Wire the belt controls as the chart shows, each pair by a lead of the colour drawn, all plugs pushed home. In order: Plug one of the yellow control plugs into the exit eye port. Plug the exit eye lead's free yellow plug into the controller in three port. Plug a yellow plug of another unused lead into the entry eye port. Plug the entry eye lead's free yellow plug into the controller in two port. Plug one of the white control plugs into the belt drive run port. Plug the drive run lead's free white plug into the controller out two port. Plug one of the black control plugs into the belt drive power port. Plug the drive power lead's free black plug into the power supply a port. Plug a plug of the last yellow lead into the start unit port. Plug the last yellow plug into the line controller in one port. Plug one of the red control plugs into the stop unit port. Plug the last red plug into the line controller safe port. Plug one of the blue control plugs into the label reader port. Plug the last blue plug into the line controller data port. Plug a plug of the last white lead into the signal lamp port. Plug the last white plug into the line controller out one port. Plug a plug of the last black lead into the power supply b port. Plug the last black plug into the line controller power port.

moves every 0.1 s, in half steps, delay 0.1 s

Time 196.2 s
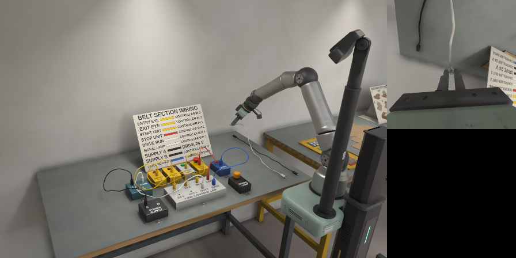C523 R563679699454587518465501406013e632585619

R507470412493442469500
R507472412497442468500
R505474413501442467500
R505474413503442466500
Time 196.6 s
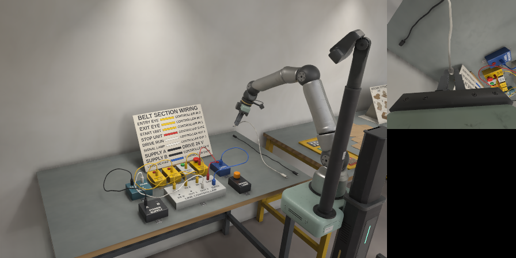C523 R565672680472596499508501400013e630581611

R505478413507442468500
R505478413511442470500
R504478412514442471500
R503480414516444471500
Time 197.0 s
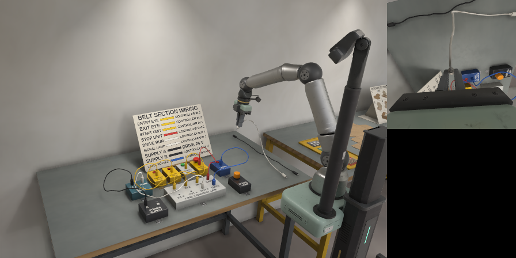C523 R566666661496600499551501414013e629576600

R502480413520444476500
R500480410522444479500
R502482408525444480500
R499484408526444482500
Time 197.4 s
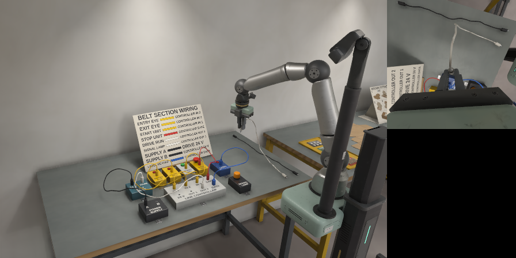C523 R567662641511598517583501444013e633571586

R498484403527444486500
R498486399528444490500
R496490393528446495500
R492494388528448498500
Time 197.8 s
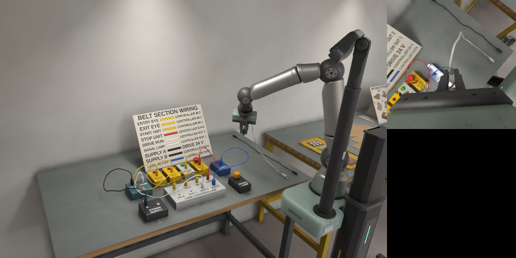C523 R566659619507590542599500484013e643567572

R487502384526450499500
R483518389523456501500
R483552414516470501500
R484586443508484501500
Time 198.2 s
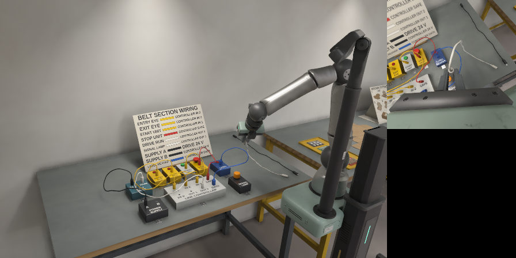C523 R563661594488580558598500520013e645567568

R489606471503492500500
R498610490
R500594500
R501574502
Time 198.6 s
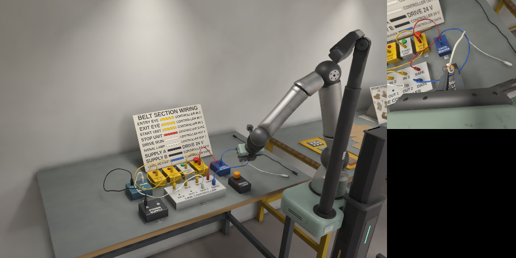C523 R562684589485579560597499525013e626571572

R502552499
R500538500
R500524500
R500514500
